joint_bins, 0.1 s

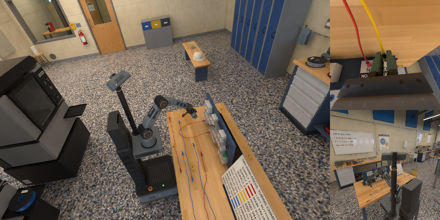R joints -19 37 97 -12 25 25, 592 168 80, 39 4 -92, -9 100 1, 12. Torso joints 462. Base. Camera 216 -1064 1327, 4 76 -65, 97 -19 -15

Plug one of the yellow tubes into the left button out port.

130 134 120 120 132 142 0 128 128 128 128
